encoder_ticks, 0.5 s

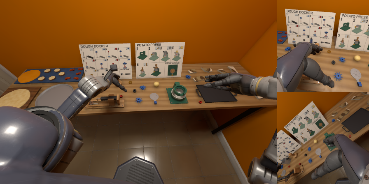R joints 45 51 -33 111 66 -97 79, 485 -148 374, 5 86 -50, 88 -27 -38, 96, tips 15 -12 123, 21 106 124, 4 106 125, -13 107 122, -28 104 102. L joints 85 46 -85 128 25 -76 87, 469 257 242, 44 -44 -79, -71 -71 0, 96, tips 15 12 123, 21 -106 124, 4 -106 125, -13 -107 122, -28 -104 102. Torso joints 691. Base. Head 19 51. Camera 103 26 686, 59 20 -78, 32 -95 0
2562,2634,1674,3313,2802,941,2951,96,15,-12,123,21,106,124,4,106,125,-13,107,122,-28,104,102,3011,2577,1080,3506,2338,1183,3033,96,15,12,123,21,-106,124,4,-106,125,-13,-107,122,-28,-104,102,691,0,0,2048,2263,2632

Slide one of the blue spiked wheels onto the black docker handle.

2560,2634,1673,3309,2801,943,2950,96,15,-12,123,21,106,124,4,106,125,-13,107,122,-28,104,102,3008,2577,1081,3503,2338,1183,3033,96,15,12,123,21,-106,124,4,-106,125,-13,-107,122,-28,-104,102,691,42,-39,2170,2263,2632
